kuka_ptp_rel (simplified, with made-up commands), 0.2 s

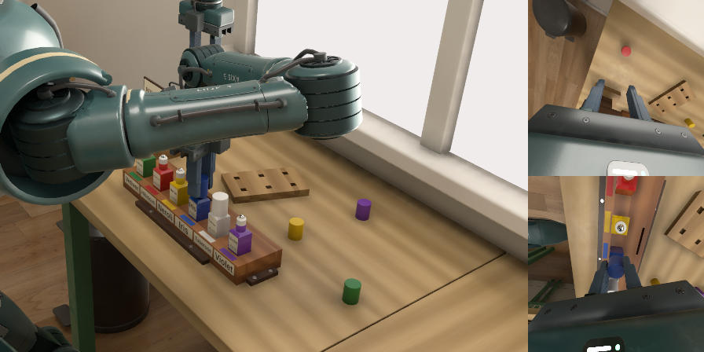R joints 102 34 -106 123 -87 77 -23, 344 -93 98, 0 1 -100, 93 36 0, 25. L joints 105 34 -106 71 -76 87 -131, 566 229 166, 0 0 -100, 23 -97 0, 40. Torso joints 367. Base. Camera -242 -943 699, 57 67 -49, 79 -61 7

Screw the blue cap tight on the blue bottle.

R: PTP_REL {A1 0.65, A2 -0.03, A3 -0.60, A4 0.12, A5 0.16, A6 -0.53, A7 23.30}
R: GRIP(0.0)
L: PTP_REL {A1 0.05, A2 -0.03, A3 0.02, A4 -0.03, A5 0.02, A6 0.07, A7 0.00}
